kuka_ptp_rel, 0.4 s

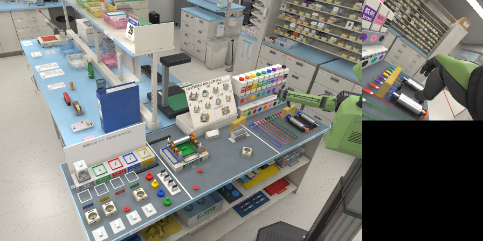R joints -1 58 81 -111 106, 280 -676 204, -27 -35 -90, -49 -75 44, 53, tips 15 13 124, 24 81 125, 6 81 125, -10 40 66. Torso joints 864. Base. Camera 420 1218 1209, 30 -75 -58, -91 -40 5

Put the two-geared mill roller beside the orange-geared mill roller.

PTP_REL {A1 0.35, A2 -0.12, A3 -0.06, A4 -0.07, A5 -0.22}
SET_base({forward -5.2, left 0.2, turn_left -3.84})
